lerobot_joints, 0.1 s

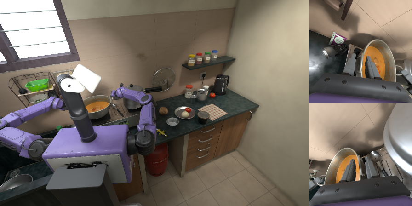R joints 100 9 70 57 99 25 34, 746 67 295, 62 58 -52, 31 -80 -52, 30. L joints 136 72 40 103 72 40 57, 631 378 291, 74 -14 -65, 30 -80 52, 30. Torso joints 818. Base. Camera -432 -299 974, 83 -1 -55, -4 -100 -5
{"right_j1.pos": 99.8, "right_j2.pos": 9.1, "right_j3.pos": 69.8, "right_j4.pos": 56.6, "right_j5.pos": 99.2, "right_j6.pos": 25.2, "right_j7.pos": 34.4, "right_grip.pos": 32, "left_j1.pos": 135.6, "left_j2.pos": 72.3, "left_j3.pos": 39.7, "left_j4.pos": 103.1, "left_j5.pos": 72.3, "left_j6.pos": 39.9, "left_j7.pos": 57.0, "left_grip.pos": 32, "t1.pos": 817.8, "forward.pos": 0.0, "left.pos": 0.0, "turn_left.pos": 0.0}

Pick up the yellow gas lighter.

{"right_j1.pos": 100.9, "right_j2.pos": 10.2, "right_j3.pos": 69.1, "right_j4.pos": 58.5, "right_j5.pos": 98.7, "right_j6.pos": 25.0, "right_j7.pos": 36.0, "right_grip.pos": 32, "left_j1.pos": 136.2, "left_j2.pos": 72.9, "left_j3.pos": 39.6, "left_j4.pos": 103.6, "left_j5.pos": 72.1, "left_j6.pos": 40.6, "left_j7.pos": 56.6, "left_grip.pos": 32, "t1.pos": 817.8, "forward.pos": -0.1, "left.pos": 0.0, "turn_left.pos": 0.0}
